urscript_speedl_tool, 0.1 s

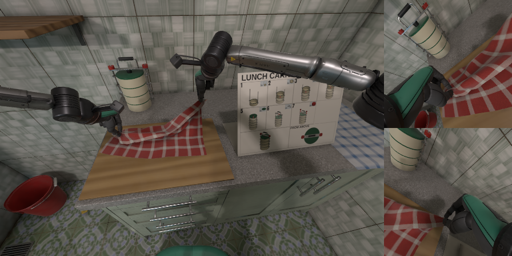R 33 293 472, 0 100 0, -14 0 99, 0, tips 15 40 123, 17 54 124, 7 45 63, -10 43 56, -22 42 51. L -279 382 370, 2 100 -2, 8 -2 -100, 0, tips 16 -40 122, 17 -54 123, 6 -45 63, -10 -43 56, -22 -42 51. Base. Head 0 40. Camera 1364, 0 69 72, 100 0 0

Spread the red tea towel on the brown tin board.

speedl(in_tool([-0.001, -0.084, -0.081, 0.00, 0.00, -0.05]), a=5) # right
rq_move(255) # right
set_thumb([0.000, 0.000, 0.000]) # right
set_index([0.000, 0.000, 0.000]) # right
set_middle([0.000, 0.000, 0.000]) # right
set_ring([0.000, 0.000, 0.000]) # right
set_little([0.000, 0.000, 0.000]) # right
speedl(in_tool([-0.006, 0.058, -0.104, 0.00, 0.00, 0.00]), a=5) # left
rq_move(255) # left
set_thumb([0.000, 0.000, 0.000]) # left
set_index([0.000, 0.000, 0.000]) # left
set_middle([0.000, 0.000, 0.000]) # left
set_ring([0.000, 0.000, 0.000]) # left
set_little([0.000, 0.000, 0.000]) # left
set_base([0.000, 0.000, 0.00])
set_head([0.00, 0.00])
